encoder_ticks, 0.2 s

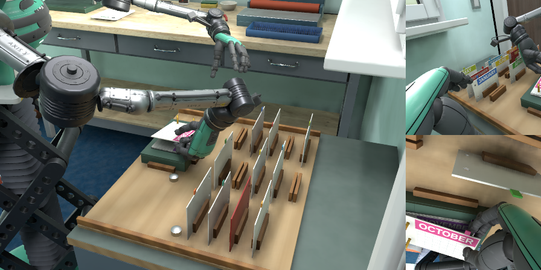R joints 62 33 -69 59 97 -103 74, 435 -153 77, -72 64 -28, 5 -34 -94, 13, tips 15 33 124, 24 61 125, 6 60 125, -10 40 63, -22 40 57. L joints 62 39 -67 57 141 -60 -64, 573 129 137, -14 -61 -78, -55 71 -45, 96, tips 15 12 123, 21 -106 124, 4 -106 125, -13 -107 122, -28 -104 102. Torso joints 324. Base. Camera 446 -974 580, 5 86 -52, 100 -6 0
2755,2424,1263,2724,3153,876,2891,13,15,33,124,24,61,125,6,60,125,-10,40,63,-22,40,57,2752,2490,1283,2693,3656,1369,1325,96,15,12,123,21,-106,124,4,-106,125,-13,-107,122,-28,-104,102,324,0,0,2048

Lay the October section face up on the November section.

2763,2441,1249,2753,3163,890,2900,15,15,32,124,24,61,125,6,64,125,-10,40,64,-21,39,58,2751,2490,1283,2692,3656,1369,1324,96,15,12,123,21,-106,124,4,-106,125,-13,-107,122,-28,-104,102,324,0,0,2048
